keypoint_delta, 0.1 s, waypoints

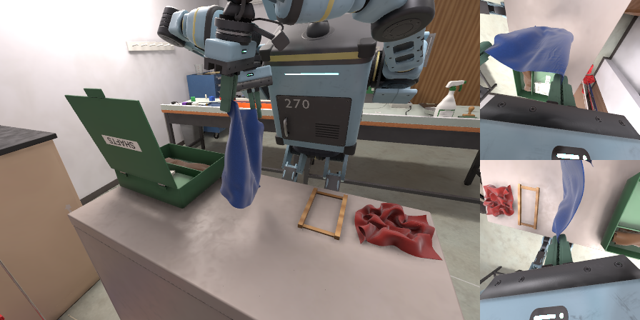R 42 160 624, 13 97 -21, -98 15 8, 2. L -32 96 463, -18 97 14, -46 4 -88, 2. Base. Camera 420, -2 44 90, 100 5 0

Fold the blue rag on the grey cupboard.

R502484497482506515492503519 L493510500491498498490497508 B500500500
